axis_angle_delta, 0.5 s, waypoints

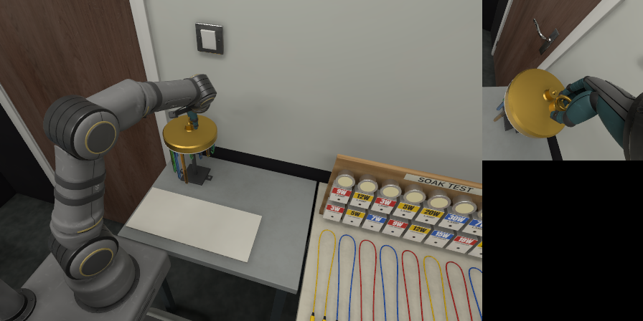R 528 -34 285, 7 1 -100, 81 59 7, 16, tips 13 24 104, 20 54 105, 5 52 105. Base. Camera -151 -391 847, 69 21 -69, 30 -95 1

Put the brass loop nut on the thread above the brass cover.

position: 3.7 3.9 0.6; rotation: -0.16 0.69 0.71 5.8; gripper: 0.1; thumb: 0.2 2.0 -0.7; index: -0.2 -1.1 -0.3; middle: 0.0 -0.9 -0.4
base: 0.0 0.0 0.0
